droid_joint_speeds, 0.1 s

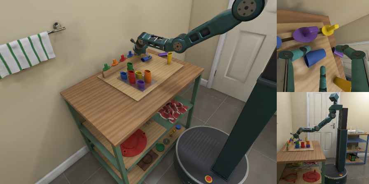R joints -7 45 48 -17 -54 130, 710 -56 80, 24 -70 -67, -73 -59 35, 80, tips 0 -48 153, 42 24 153, -42 24 152. Torso joints 648. Base. Camera -109 806 679, 56 -52 -65, -71 -70 -6

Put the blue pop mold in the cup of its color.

[0.00, 0.03, -0.21, -0.04, 0.17, 0.07, 0.45, 0.000, 0.000, 0.000, 0.000, 0.000, 0.000, 0.000, 0.000, 0.000, 0.000, 0.000, 0.000, 0.00]
